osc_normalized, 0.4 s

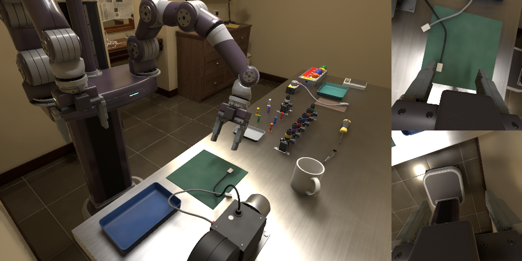R 329 -183 216, 0 0 -100, 0 -100 0, 94. L 538 169 112, 7 -49 -87, -99 -14 0, 70. Camera 919 -343 568, -60 59 -55, 69 72 2

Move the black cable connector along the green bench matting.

done
